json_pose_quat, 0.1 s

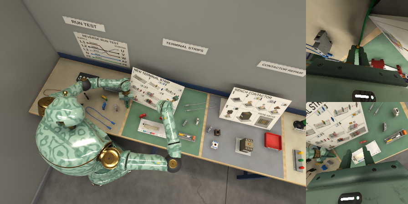R 489 -293 314, 36 13 -93, 3 -99 -13, 34. L 440 17 29, -39 -32 -86, 65 -76 0, 12. Base. Camera 44 -457 1415, 36 21 -91, 58 -82 4
{"right": {"position": [0.489, -0.293, 0.314], "rotation": [0.066, -0.981, -0.004, -0.182], "gripper": 0.034}, "left": {"position": [0.440, 0.017, 0.029], "rotation": [0.089, 0.906, 0.333, -0.246], "gripper": 0.012}, "base": [0.000, 0.000, 0.000]}

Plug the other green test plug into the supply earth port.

{"right": {"position": [0.490, -0.293, 0.314]}, "left": {"position": [0.461, 0.027, 0.064], "rotation": [0.102, 0.913, 0.319, -0.232], "gripper": 0.000}}
